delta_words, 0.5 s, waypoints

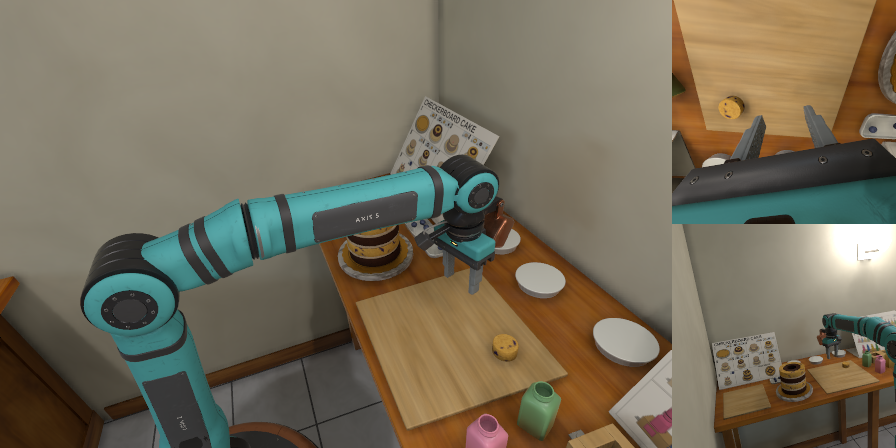R 169 574 582, -1 100 0, -54 -1 84, 54. Base. Camera 702, -9 56 82, 99 16 0

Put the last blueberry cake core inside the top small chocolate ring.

R right 64 down 62 near 99 tipaway 0 B500500500
